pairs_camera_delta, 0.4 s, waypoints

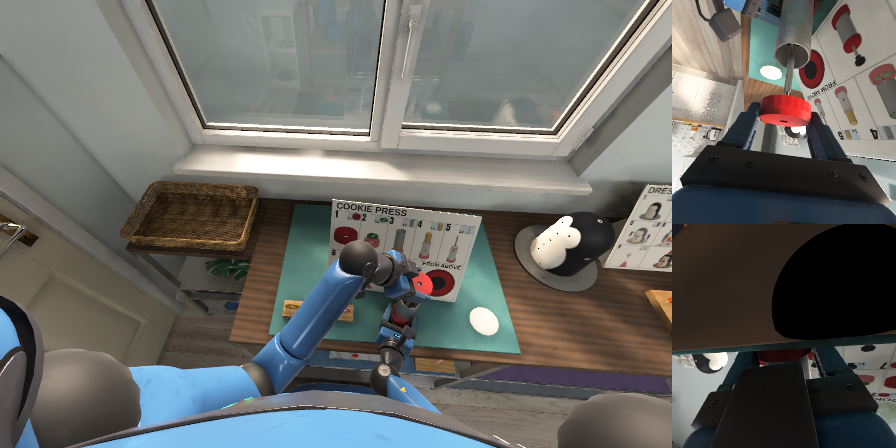R 204 277 852, 38 -47 80, -91 -33 24, 70. L 201 146 671, 70 34 62, -11 -81 58, 64. Base. Camera 882, 0 -58 -81

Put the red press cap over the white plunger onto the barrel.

R: position x=+0 y=-1 z=-1 rotation rx=+0.2 ry=+0.0 rz=-0.1 grip=-10 | L: position x=+1 y=+30 z=+41 rotation rx=-0.1 ry=-0.2 rz=+0.7 grip=-10 | base forward=+0 left=+0 turn_left=+0.0
